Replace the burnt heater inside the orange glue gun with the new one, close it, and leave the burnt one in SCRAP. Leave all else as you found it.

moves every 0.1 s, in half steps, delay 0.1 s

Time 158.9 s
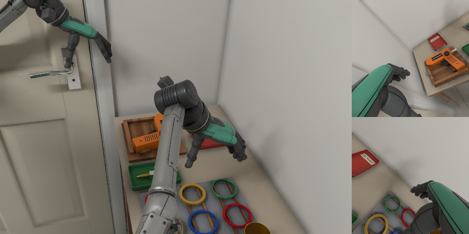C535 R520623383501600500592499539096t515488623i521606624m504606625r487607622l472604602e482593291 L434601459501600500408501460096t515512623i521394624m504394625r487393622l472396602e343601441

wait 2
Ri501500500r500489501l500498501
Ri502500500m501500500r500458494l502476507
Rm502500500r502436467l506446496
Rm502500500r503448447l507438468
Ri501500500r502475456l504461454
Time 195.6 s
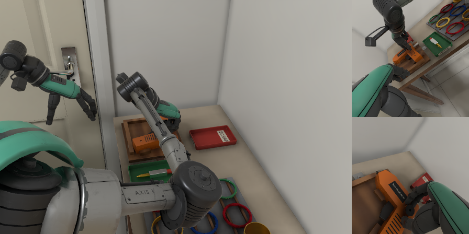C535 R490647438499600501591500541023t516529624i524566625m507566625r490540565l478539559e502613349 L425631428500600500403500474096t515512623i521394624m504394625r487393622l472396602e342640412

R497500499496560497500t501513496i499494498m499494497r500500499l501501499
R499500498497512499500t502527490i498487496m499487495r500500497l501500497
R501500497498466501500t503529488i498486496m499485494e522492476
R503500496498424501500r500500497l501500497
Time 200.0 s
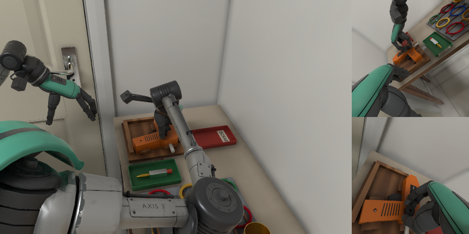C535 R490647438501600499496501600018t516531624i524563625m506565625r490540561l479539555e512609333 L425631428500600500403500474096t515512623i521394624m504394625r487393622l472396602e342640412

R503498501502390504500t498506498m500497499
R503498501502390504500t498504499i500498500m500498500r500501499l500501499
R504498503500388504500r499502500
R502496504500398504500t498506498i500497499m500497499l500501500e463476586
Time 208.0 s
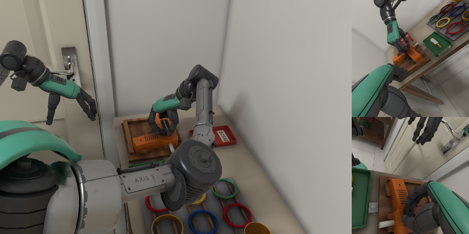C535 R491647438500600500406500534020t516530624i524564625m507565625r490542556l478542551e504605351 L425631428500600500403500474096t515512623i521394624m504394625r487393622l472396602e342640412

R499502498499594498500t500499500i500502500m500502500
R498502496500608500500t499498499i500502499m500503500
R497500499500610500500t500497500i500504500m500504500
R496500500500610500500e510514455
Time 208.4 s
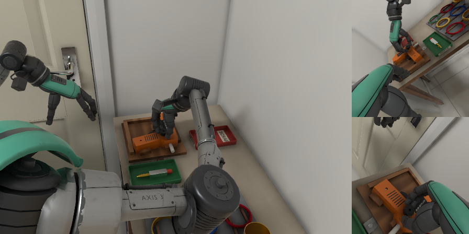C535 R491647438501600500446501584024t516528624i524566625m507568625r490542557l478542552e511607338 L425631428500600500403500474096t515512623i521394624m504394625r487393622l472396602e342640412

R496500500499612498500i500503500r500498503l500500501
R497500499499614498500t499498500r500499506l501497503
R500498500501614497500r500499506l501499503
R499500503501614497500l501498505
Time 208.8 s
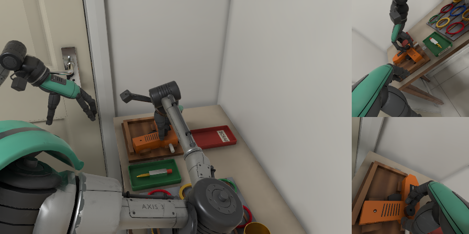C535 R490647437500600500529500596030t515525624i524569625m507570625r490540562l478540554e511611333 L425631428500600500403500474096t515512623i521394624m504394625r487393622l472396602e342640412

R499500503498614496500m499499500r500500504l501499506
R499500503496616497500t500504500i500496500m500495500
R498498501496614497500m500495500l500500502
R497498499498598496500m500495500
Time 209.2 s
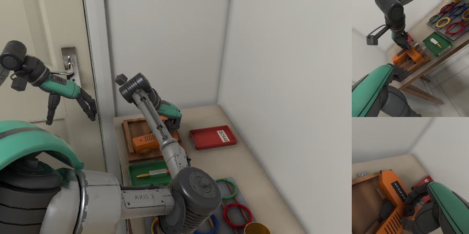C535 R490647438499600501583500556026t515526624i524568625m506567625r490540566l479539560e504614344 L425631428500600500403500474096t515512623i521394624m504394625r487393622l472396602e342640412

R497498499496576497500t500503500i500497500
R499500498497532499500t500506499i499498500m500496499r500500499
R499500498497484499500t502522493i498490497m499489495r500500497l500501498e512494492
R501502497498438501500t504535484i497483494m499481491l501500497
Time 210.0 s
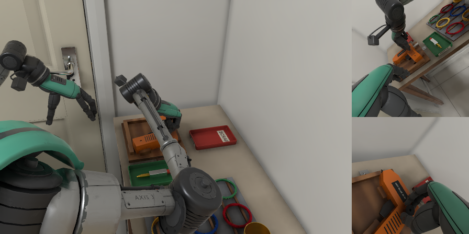C535 R490647438501600500568500573015t523532623i523563624m506562624r490540561l479540555e505614343 L425631428500600500403500474096t515512623i521394624m504394625r487393622l472396602e342640412

R497500499502384504500t490517494i499492497m500492497r500501497l500500498
R496498500503388505500t488513496i499493498m501498499l500500498
R494498501502388504500t486508498i500494499m501501501r500501497l500501498
R500498500502390504500t487504498m501497499l500501498
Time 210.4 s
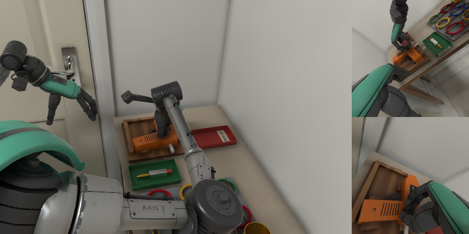C535 R490647438500600499487501599014t522533623i523561624m506564625r490541558l479540553e512610332 L425631428500600500403500474096t515512623i521394624m504394625r487393622l472396602e342640412

R507496501502392504500t490503498i500500501r500501498
R510500502502390504500t492500500i500503501m500497499r500502499
R509500505501388502500t493499500r500501501l500500501
R507502506501398502500t492500500
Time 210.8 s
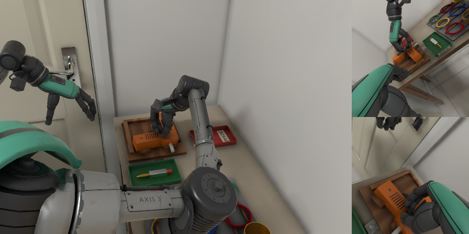C535 R490647437500600500422500563014t523533623i523561625m506563625r490542557l478541551e508608342 L425631427500600500403500474096t515512623i521394624m504394625r487393622l472396602e342640412

R507500506501418502500t493502500i500499500m500497499
R506502504500446500500t492501500i501500500r500500501l501499501
R502500504500474500500t494503500m500498500r500499502l501499501
R502500504497492499500t493501500i500501500l501499502
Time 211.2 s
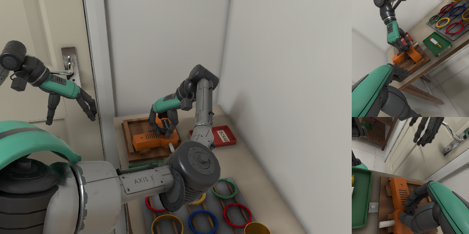C535 R491647437500600501404499527015t524531624i524561625m506562625r490542558l479540553e503605353 L425631427500600500403500474096t515512623i521394624m504394625r487393622l472396602e342640412

Rm500499500r500499502
Rt492500500r499500502l500500502
Ri500501500r499500502l500500502
R500498504r500500502
R500496504t492500500r500499502l500499502
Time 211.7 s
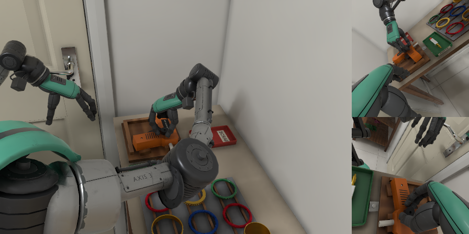C535 R491647437500600500404500527016t524531624i523562625m506562625r490541561l479540555e503605353 L425631427500600500403500474096t515512623i521394624m504394625r487393622l472396602e342640412

R500494504
R501492502t492500500r500500502
Rm500499500
R501496502
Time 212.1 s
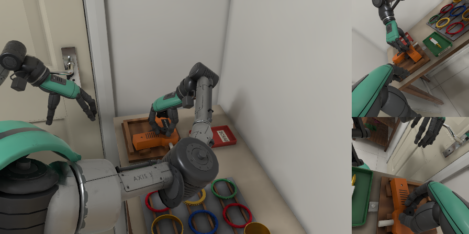C535 R491646438500600500404500527019t522529625i524563625m506563626r490541563l478539557e503604353 L425631428500600500403500474096t515512623i521394624m504394625r487393622l472396602e342640412

Rm500499499
R498498501l501500501
hold
R498502501
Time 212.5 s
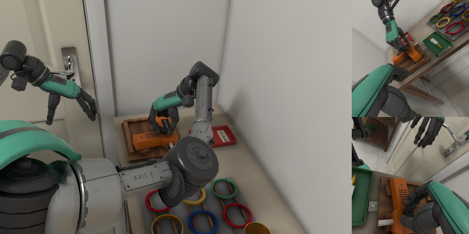C535 R491645438500600500404500527020t518528625i524563625m506563626r490541564l478539558e503604354 L425631428500600500403500474096t515512623i521394624m504394625r487393622l472396602e342640412

R500508500
R500510500e504498498
Re504496498
hold
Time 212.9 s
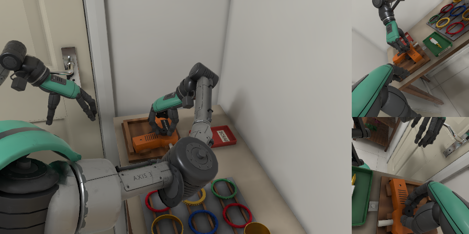C535 R491647438500600500404500526020t518528625i524563625m506564626r490541564l479539558e503604354 L425631428500600500403500474096t515512623i521394624m504394625r487393622l472396602e342640412

Ri500499500
Rt499504499r500500499l500500499
R500500500500504500500t499503499
R500500500500522500500t500501500i500499500m500499500r500500499l500501500
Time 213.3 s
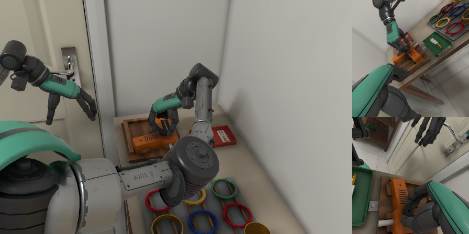C535 R491647438500600500404500527020t518528625i524563625m506564625r490541564l479539558e503604354 L425631428500600500403500474096t515512623i521394624m504394625r487393622l472396602e342640412

R500500500500546500500t500499500i500501500m500501500r500500501l500500501
R499502498499578498500t500499500i500502500m500502500r500500501
R499502498499602498500t500498500i500503500m500503500
R498502496499612498500t500497500i500503500m500503500
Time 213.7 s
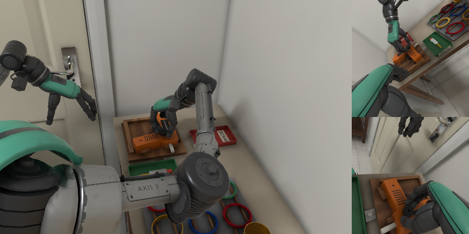C535 R491647438501600499421501562023t517527625i524565625m506565626r490541564l479539558e507607346 L425631428500600500403500474096t515512623i521394624m504394625r487393622l472396602e342640412

R496500497499612498500t500496500i500504500m500505500e518514436
R497500499499612498500t499497500r500500501
R498500501501612497500l500500501e497520484
R498502501501614497500t498500500i500501500
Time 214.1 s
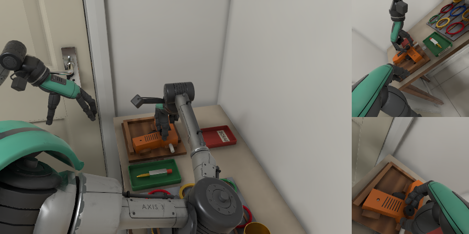C535 R491647438500600499487501599031t517523625i524569625m506570626r490541565l478539558e512610333 L425631428500600500403500474096t515512623i521394624m504394625r487393622l472396602e342640412

R496500502501616497500
R498498501499618498500r500499501
R498498501498618496500t500504499i500499500m500498499e458512575
R501500502498618496500t500507499i500496500m500494499
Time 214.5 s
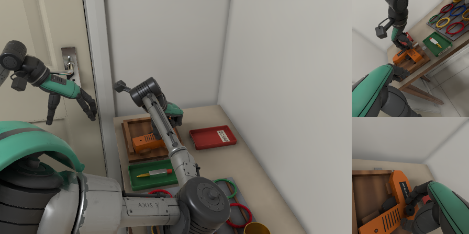C535 R490647438499600501562500579031t515523625i524569625m506570626r490540566l478539559e507614337 L425631428500600500403500474096t515512623i521394624m504394625r487393622l472396602e342640412

R499498503498618496500t500506500m500495500
R498500501496600497500i500496500m500496500e438502580
R497498499496576497500t500508498i499496499m500497499r500500499e460482561
R499498498496528497500t502523492i498490497m499490496r500500497l501501498
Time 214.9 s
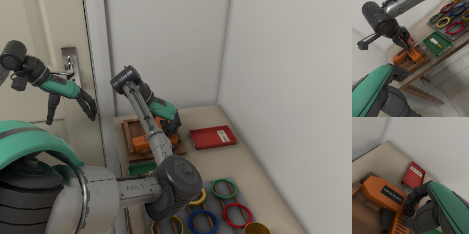C535 R490647438500600501599500512021t515529625i524564625m506566625r490540566l478539559e495615356 L425631428500600500403500474096t515512623i521394624m504394625r487393622l472396602e342640412

R501500497497478499500t504531486i498486495m499485493e523484487
R501500497498432501500t503525490i499489496m499486494r500500497l501501497
R503500496499402503500t502520493i499489497m500487495r500500497
R501500497500386504500t499521492i498488496r500500497l500500498e563484414
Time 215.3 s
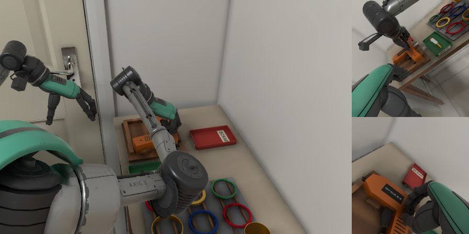C535 R490647438501600500593499537016t519533623i524564625m505565624r490540563l479540557e499613353 L425631428500600500403500474096t515512623i521394624m504394625r487393622l472396602e342640412

R501500497500382504500t496518494i498490497m501491497r500500497l500500498
R501500497499382503500t492514495i499493498m501494498r500500497l500500498
R501500497502380504500t487509497i500495499m501496499l500501498
R503500496502384504500t487504498i500499500m501497499r500501497l500501498
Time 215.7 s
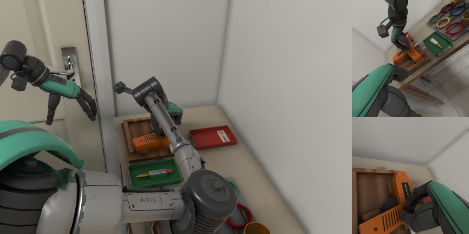C535 R490647438501600499537501593010t524536623i523560624m506564625r490540559l479540554e510610337 L425631428500600500403500474096t515512623i521394624m504394625r487393622l472396602e342640412

R507498497502388504500t492501500i500502501m500497499l500501498e517472481
R513498498502392504500t494498500i500504501m500498499l500501498e509474505
R513496500502394504500t494497501m500499500r499502500l501500500
R512496503502392504500m500498500r499501502l501499501
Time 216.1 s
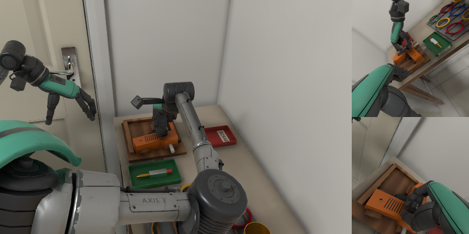C535 R489647437500600499463501593009t524538622i523561625m506564625r490541557l478542552e513605333 L425631428500600500403500474096t515512623i521394624m504394625r487393622l472396602e342640412

R512496503504386503500t491495502r500500503l500499503
R511496504504392503500t490494502m500499500r500499503l500499503
R509502505502414504500t490494502r500500503
R505500506501442502500t490495501l501499502
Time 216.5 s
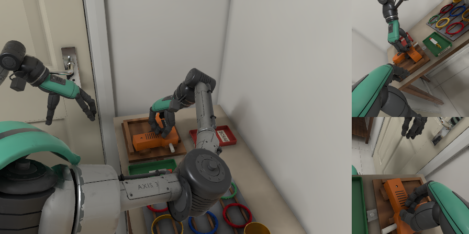C535 R490646437501600500410500544010t525537623i523562624m506563625r490541560l478540555e508604345 L425631427500600500403500474096t515512623i521394624m504394625r487393622l472396602e342640412

R505500506500470500500t488491502i501503501m500501500r500500502l500500502
R505496506t486490502r500500502l500500502
R505494506t484489502i501503502r500500502l500500502
R503494505t485495500i500501501r500500502
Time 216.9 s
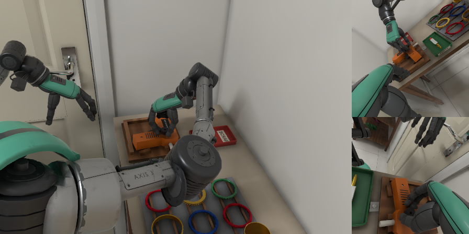C535 R491646437501600500404501527021t519528625i524564625m506564625r490541563l478540557e504603353 L425631427500600500403500474096t515512623i521394624m504394625r487393622l472396602e342640412

Rt495500499i500499500m500499500r500500502l500500501
R499496498t503503500l500500501
Rt506504500r500500502
Rr500499501
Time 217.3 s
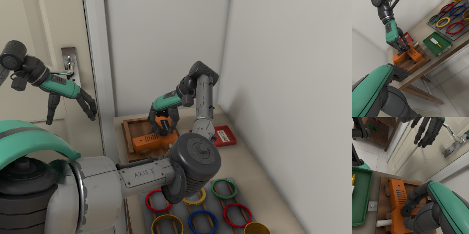C535 R491645438500600500404500526021t512528625i524564626m506564625r490541565l478540559e504602353 L425631428500600500403500474096t515512623i521394624m504394625r487393622l472396602e342640412

Rl501499501
Rt502502500
R498502501t503502500
R497508499t503502499
R499510498i499498499
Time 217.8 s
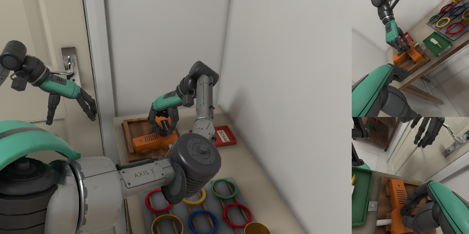C535 R491645438500600500404500526021t514528625i524565626m506564625r490540566l479539560e504602353 L425631428500600500403500474096t515512623i521394624m504394625r487393622l472396602e342640412

Rt502503499
hold
R500502500
Rt501504500
R500502500500502500500t501500500i500501500m500503500
R500502500500520500500t501497500i500505500m500507500e514502478
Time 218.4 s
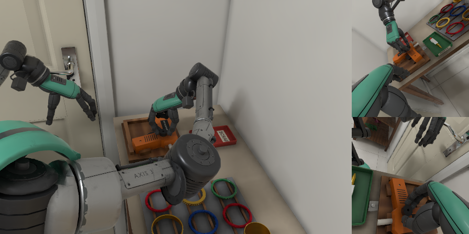C535 R491647438500600500404500526021t515529625i524565625m506564625r490540566l479539560e504603353 L425631428500600500403500474096t515512623i521394624m504394625r487393622l472396602e342640412

R499502498500544500500t501496500i500505500
R499502498499576498500t501496500i500504500m500503500
R499500498499600498500t499497500
R499500498501610497500
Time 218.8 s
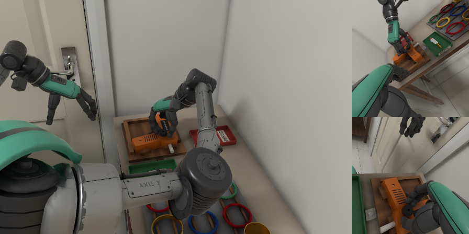C535 R491647438501600499420501560030t516525624i524570625m506570625r490540566l479539560e508604346 L425631428500600500403500474096t515512623i521394624m504394625r487393622l472396602e342640412

R496500497502610499500
R495500498500610500500e504522458
R496500500500614500500e490538483
R499498503499616498500
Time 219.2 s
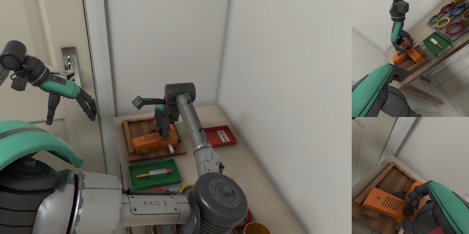C535 R490647437500600499484501599031t515524624i524570625m506570625r490540566l479539560e513606332 L425631428500600500403500474096t515512623i521394624m504394625r487393622l472396602e342640412

R499498503500618496500
R499498503500618496500
R498500501498618496500t500502500i500499500m500499500e459516573
R501500502498618496500t500506500i500495500m500495500
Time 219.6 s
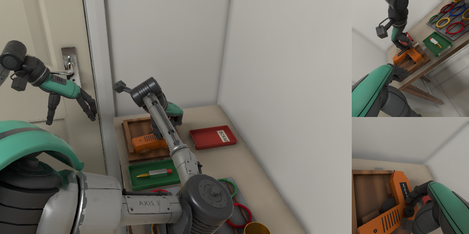C535 R490647438499600501568500574031t515524624i524570625m506570625r490540566l479539560e506613341 L425631428500600500403500474096t515512623i521394624m504394625r487393622l472396602e342640412

R501496502498618496500m500495500e439506591
R498498501496602497500i500495500m500495500
R497498499496580497500t500506498i500498499m500498499l500500499e452494563
R499500498497532499500t501517495i499493498m499492497r500500497l500500498
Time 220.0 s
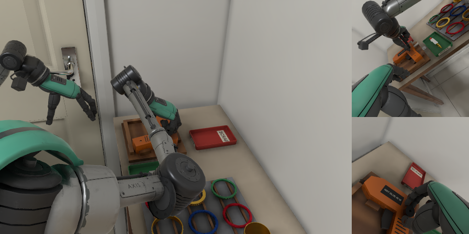C535 R490647438500600501599500513021t515529624i524564625m507566626r490540566l479539560e496614356 L425631428500600500403500474096t515512623i521394624m504394625r487393622l472396602e342640412

R499500498497484499500t503523492i499490497m499488495l501500497
R501500497498436501500t503523492i499490497m499486494r500500497e543490455
R501500497499404503500t502521492r500500497l501501497
R503500496499388503500t500516495i499494498m500490496r500500497
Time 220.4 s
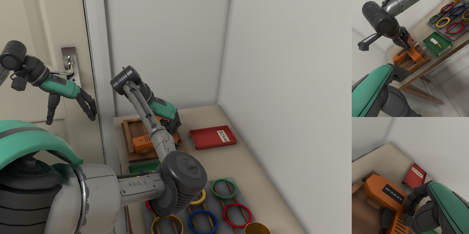C535 R490647438500600500593500536016t518532624i524562624m505564625r490540563l479539557e499613353 L425631428500600500403500474096t515512623i521394624m504394625r487393622l472396602e342640412

R501500497499384503500t497514495m501492497r500500497l500500498e557482415
R501500497500382504500t492512496m501494498r500500497l500500498
R501500497502380504500t488509497i499495498m501496498l500500498
R503500496502384504500t487506498i499498500r500501497l500501498
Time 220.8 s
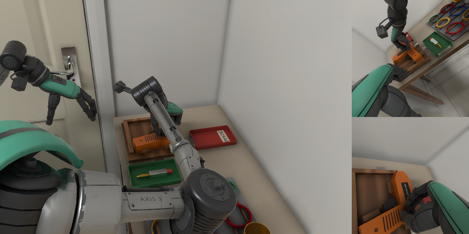C535 R490647438500600499539501592011t524536623i523560624m506564625r490540559l479540554e510610338 L425631428500600500403500474096t515512623i521394624m504394625r487393622l472396602e342640412

R507498497502388504500t493507498m500494498l500501498e518472478
R513498498502392504500t494505499e510474502
R513496500502394504500t494502499i500501500m500495499r499501499l500501499
R512496501502392504500t491498501i501502501m500496500r499502499
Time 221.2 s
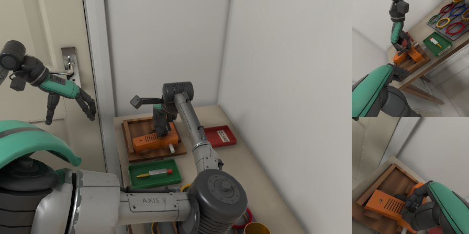C535 R489647437501600499456501590004t525542621i522559624m506563624r490541557l478541552e513605335 L425631428500600500403500474096t515512623i521394624m504394625r487393622l472396602e342640412

R512496503502388504500t490495502m500498500r499502500
R511498504502392504500t490492503i501502501r500501501l500500501
R511502504502412504500t490492503r500500503l501499502
R511504504501438502500t489487504i501504502m500502501r500498509l501498508
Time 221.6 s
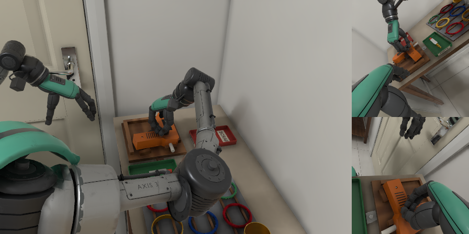C535 R490646437501600500411500545003t526542621i523559624m506561624r490542557l478541552e508604345 L425630427500600500403500474096t515512623i521394624m504394625r487393622l472396602e342640412

R509502505500468500500t487485503i501505502m500503501r500498508
R509500505500488500500t485482504i501506502
R509500505t482480503i501507501r500500502
R509502505t480480503i501508502
